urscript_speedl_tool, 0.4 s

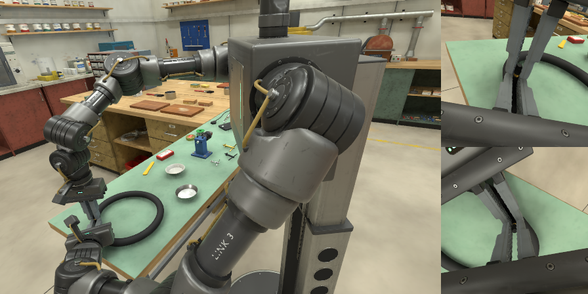R -426 502 550, -1 100 0, -99 -1 -16, 9. L -423 530 543, -37 26 89, 93 0 38, 9. Base. Camera 568, -2 46 89, 100 5 0

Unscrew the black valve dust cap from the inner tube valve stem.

speedl(in_tool([0.001, 0.001, -0.001, 0.01, 0.00, -1.26]), a=5) # right
rq_move(255) # right
speedl(in_tool([0.000, -0.001, 0.001, 0.00, -0.01, 0.01]), a=5) # left
rq_move(255) # left
set_base([0.000, 0.000, 0.000])
